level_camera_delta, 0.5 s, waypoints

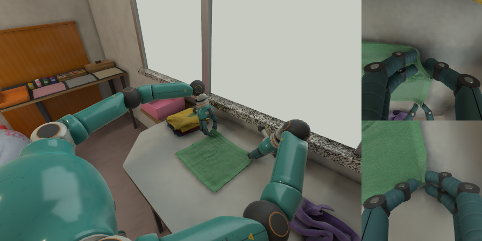R 260 563 542, -27 86 44, 90 6 44, 9, tips 0 -14 146, 12 13 147, -12 13 147. L 112 565 713, 27 94 -22, 76 -7 64, 9, tips 0 14 145, 12 -13 147, -12 -13 146. Base. Camera 598, -4 56 83, 100 8 0

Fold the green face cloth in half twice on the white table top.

R509494499500500500520t500489500i500510500m500510500 L507496509500500500520t500510500i500490500m500490500
